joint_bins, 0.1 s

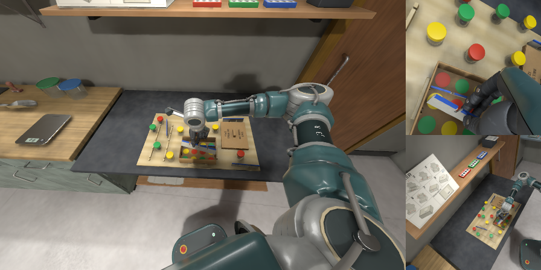R joints 83 48 -97 115 66 -84 110, 469 -120 89, -28 26 -92, 72 -58 -38, 0, tips 15 40 124, 24 51 125, 5 53 125, -10 43 56, -22 42 51. Torso joints 715. Base. Head -21 52. Camera 123 -31 609, 57 -22 -79, -36 -93 0

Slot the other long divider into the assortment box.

127 123 127 123 129 124 131 2 128 128 128 128 128 128 128 128 128 128 128 128 128 128 128 128 128 128 128 128 128
